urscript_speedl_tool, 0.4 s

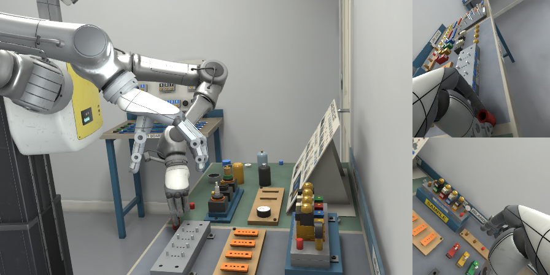R -90 229 760, 0 100 0, 100 0 -8, 104, tips 9 -10 133, 25 112 135, 7 113 135, -11 113 131. L -127 506 1133, 0 100 0, -10 0 100, 9, tips 16 -33 134, 16 -69 136, 7 -47 80, -11 -43 71. Base. Camera 535, -2 24 97, 100 8 0

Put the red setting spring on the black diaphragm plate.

speedl(in_tool([0.000, 0.000, 0.000, 0.00, 0.00, 0.00]), a=5) # right
rq_move(0) # right
set_thumb([0.000, 0.000, 0.000]) # right
set_index([0.000, 0.000, 0.000]) # right
set_middle([0.000, 0.000, 0.000]) # right
set_ring([0.000, 0.000, 0.000]) # right
speedl(in_tool([-0.006, 0.007, -0.050, 0.00, 0.00, 0.00]), a=5) # left
rq_move(255) # left
set_thumb([0.002, -0.019, -0.005]) # left
set_index([0.004, 0.016, -0.005]) # left
set_middle([0.000, 0.000, -0.012]) # left
set_ring([0.000, 0.000, -0.014]) # left
set_base([0.000, 0.000, 0.000])
